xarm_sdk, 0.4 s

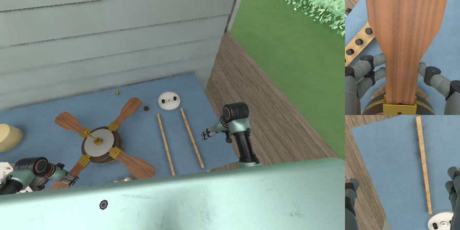R 358 -270 247, 0 0 -100, 0 100 0, 126, tips 0 -75 146, 12 74 147, -12 74 147. L 253 523 137, -4 2 -100, 58 81 -1, 43, tips 0 30 145, 12 -30 146, -12 -30 146. Base. Camera 118 -5 917, 50 -5 -87, -10 -99 0
right.set_servo_cartesian([357.9, -269.8, 246.6, -180.0, -0.1, -180.0])
right.set_gripper_position(850)
right.move_thumb(0.0, -74.9, 145.6)
right.move_index(11.5, 73.7, 146.7)
right.move_middle(-11.5, 73.7, 146.7)
left.set_servo_cartesian([252.7, 523.0, 136.6, -179.4, -2.5, 144.3])
left.set_gripper_position(289)
left.move_thumb(0.0, 29.9, 144.8)
left.move_index(11.5, -30.1, 146.4)
left.move_middle(-11.5, -30.1, 146.1)
base.move(0.0, 0.0, 0.0)

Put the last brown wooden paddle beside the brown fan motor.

right.set_servo_cartesian([357.8, -269.6, 246.7, -180.0, -0.1, -180.0])
right.move_index(11.5, 73.6, 146.8)
right.move_middle(-11.5, 73.6, 146.8)
left.set_servo_cartesian([261.1, 517.2, 136.8, -179.5, -2.6, 144.3])
left.set_gripper_position(189)
left.move_thumb(0.0, 4.8, 136.7)
left.move_index(11.5, -9.1, 140.4)
left.move_middle(-11.5, -10.2, 141.1)
base.move(0.0, -0.2, 0.0)
